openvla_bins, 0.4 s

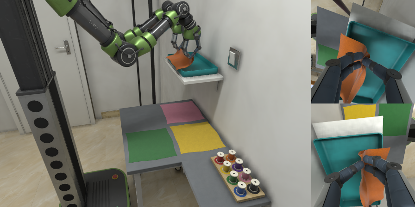R 188 -256 1108, 3 87 49, -98 13 -17, 0, tips 0 -6 142, 12 8 144, -12 9 145. L 145 -345 1284, 3 87 49, 90 -23 36, 0, tips 0 6 142, 12 -7 145, -12 -9 145. Base. Camera 777, -3 -87 -50

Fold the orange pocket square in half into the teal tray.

145 137 137 128 128 128 0 128 128 128 128 128 128 128 128 128 145 136 136 128 130 128 0 128 128 128 128 128 128 128 128 128 128 128 128
